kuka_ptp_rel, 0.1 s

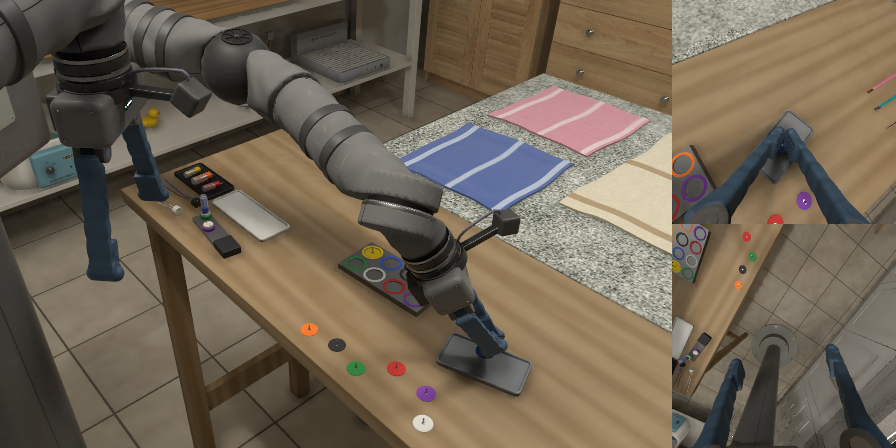R joints 106 37 -83 120 -112 121 -146, 399 -115 1108, 0 0 -100, 16 -99 0, 124. L joints 83 -2 -98 39 -140 75 -135, 792 31 893, 51 13 -85, 25 -97 0, 1. Camera 736 -575 1487, -20 79 -58, 97 25 0

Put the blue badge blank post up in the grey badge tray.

L: PTP_REL {A1 -0.24, A2 -0.16, A3 0.01, A4 -0.32, A5 -0.05, A6 -0.25, A7 0.04}
L: GRIP(0.0)
